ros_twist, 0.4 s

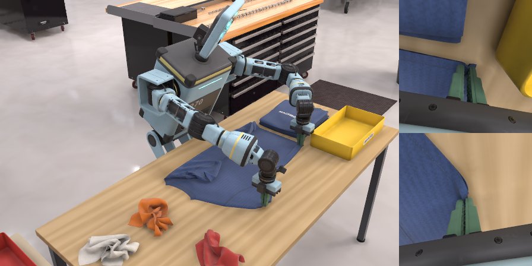R 679 -249 22, -1 -1 -100, 100 1 -1, 3. L 544 257 17, 0 0 -100, 100 0 0, 7. Base. Camera 1392 -1380 1138, -59 62 -51, 73 68 -2

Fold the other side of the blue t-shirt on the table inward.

right_twist: {linear: {x: -0.065, y: 0.002, z: 0.106}, angular: {x: 0.00, y: 0.00, z: 0.00}}
right_gripper: {position: 0.005}
left_twist: {linear: {x: -0.023, y: 0.000, z: 0.038}, angular: {x: 0.00, y: 0.00, z: 0.00}}
left_gripper: {position: 0.008}
cmd_vel: {linear: {x: 0.000, y: 0.000}, angular: {z: 0.000}}
